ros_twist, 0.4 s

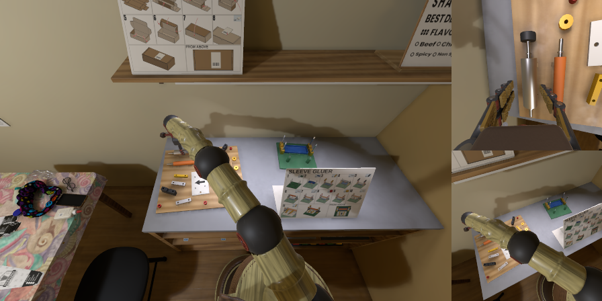R 651 631 85, 20 7 -98, -93 -31 -22, 62. Base. Camera 53 217 931, 60 13 -79, 22 -98 0

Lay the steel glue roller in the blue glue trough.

twist: {linear: {x: 0.000, y: -0.005, z: -0.062}, angular: {x: 0.00, y: 0.00, z: 0.00}}
gripper: {position: 0.062}
cmd_vel: {linear: {x: 0.000, y: 0.000}, angular: {z: 0.000}}
